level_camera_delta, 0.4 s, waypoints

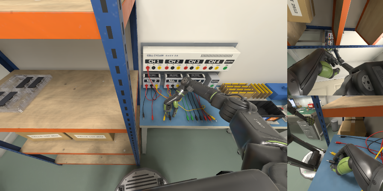R 169 590 355, 4 76 -65, -100 8 3, 6, tips 15 31 124, 16 62 125, 6 44 75, -10 40 66, -21 39 60. L -218 563 -60, 75 -66 5, -7 -15 -99, 10, tips 15 -34 125, 21 -59 126, 4 -59 126, -13 -60 122, -28 -62 109. Base. Head -9 49. Camera 610, 0 75 66, 100 0 0

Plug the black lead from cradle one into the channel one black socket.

R499509500500500500501t499500500i500501500m500500500r500500500l500500500 L500500500500500500499t500500500m500500500r500500500l500500500 B500500500
